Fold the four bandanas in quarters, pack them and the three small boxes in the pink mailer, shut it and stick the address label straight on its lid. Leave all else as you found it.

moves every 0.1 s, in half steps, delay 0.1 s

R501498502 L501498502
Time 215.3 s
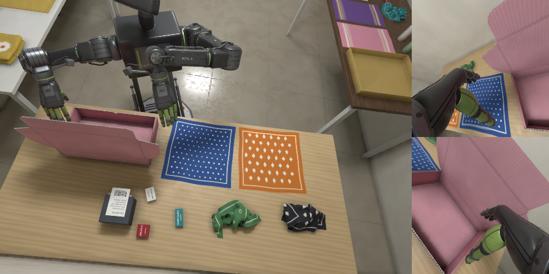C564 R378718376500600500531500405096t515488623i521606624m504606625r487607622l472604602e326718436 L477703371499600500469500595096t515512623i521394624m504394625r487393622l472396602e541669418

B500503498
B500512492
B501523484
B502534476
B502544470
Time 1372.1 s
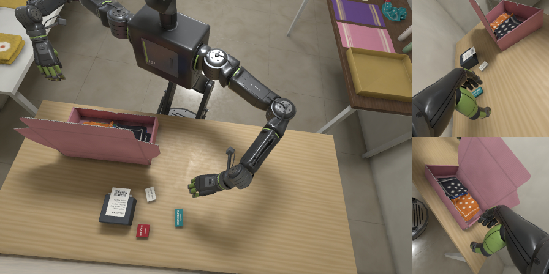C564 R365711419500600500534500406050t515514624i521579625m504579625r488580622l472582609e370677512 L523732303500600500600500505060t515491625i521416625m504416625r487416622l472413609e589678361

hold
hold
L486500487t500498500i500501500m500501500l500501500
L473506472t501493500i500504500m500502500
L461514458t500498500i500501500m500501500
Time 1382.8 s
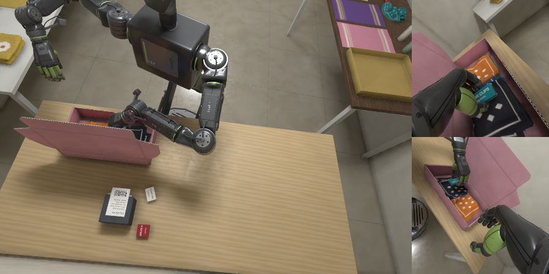C564 R364711419500600500534500406050t515514624i521579625m504579625r488580622l472582609e370677512 L427747372500600501600500499030t515477624i521432625m504432625r488433622l472436609e519696336

L463500507
L449506510
L440510511
L438514512498500501500t501485497m500505498r500504499
L445520512
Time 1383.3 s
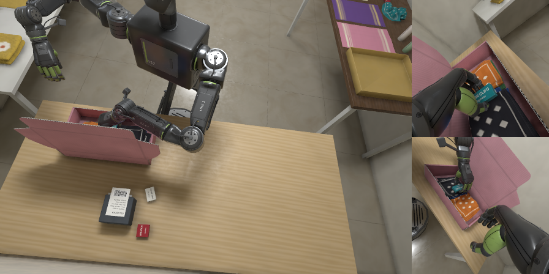C564 R364711419500600500534500406050t515514624i521579625m504579625r488580622l472582609e370677512 L414749374500600501600500499030t515477624i521432625m504432625r488433622l472436609e509697339

L454528512
L459534509e457512522
L470534508
L484526504
L495514503
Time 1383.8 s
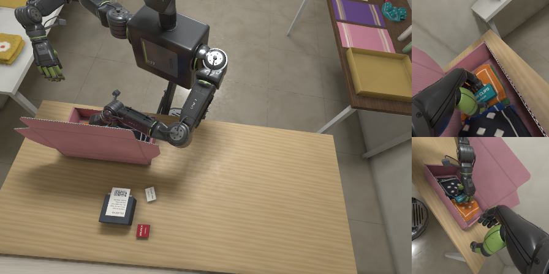C564 R364711419500600500534500406050t515514624i521579625m504579625r488580622l472582609e370677512 L402758377500600500600500499030t515477624i521432625m504433625r487434622l472436609e496702345

hold
hold
hold
L503498501
L503502501
L503506501
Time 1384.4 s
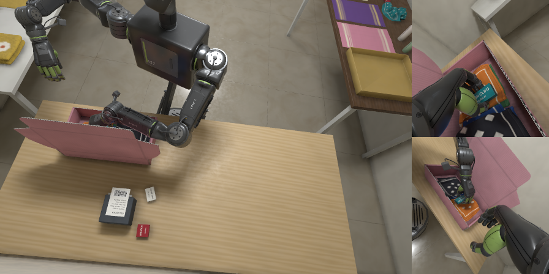C564 R364711419500600500534500406050t515514624i521579625m504579625r488580622l472582609e370677512 L402759377500600500600500499030t515477624i521432625m504433625r487434622l472436609e496702345

L503510501
L503510501
L503508501
L501508502
L501510502
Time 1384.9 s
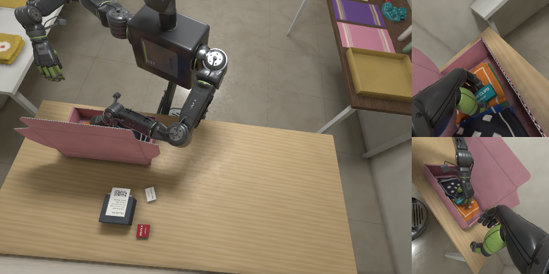C564 R364711419500600500534500406050t515514624i521579625m504579625r488580622l472582609e370677512 L402762377500600500600500499030t515477624i521432625m504433625r487434622l472436609e496704346

L503510501
L503506501
L503502501
hold
L503498501
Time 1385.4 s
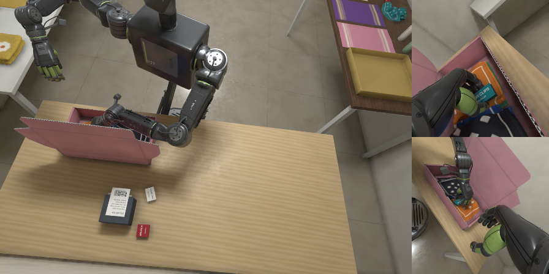C564 R364711419500600500534500406050t515514624i521579625m504579625r488580622l472582609e370677512 L402764377500600500600500499030t515477624i521432625m504433625r487434622l472436609e496706347

hold
Li500508498m500504499r500502499
Lt500491498i500503499m500499500r500498500l500495500
Lt500501500i500495500m500494500r500495500l500489500
Lt500506500i500491500m500491500r501495500l500486500
Lt500507500i500492500m500492500r501494500l500489500
Lr500493500
hold
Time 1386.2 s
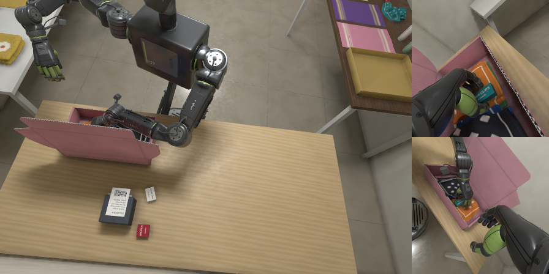C564 R364711419500600500534500406050t515514624i521579625m504579625r488580622l472582609e370677512 L402764377500600500600500499044t515482624i521423625m504423625r488427622l472421610e496706347

hold
hold
Li500501500
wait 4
L503486501
L504472500
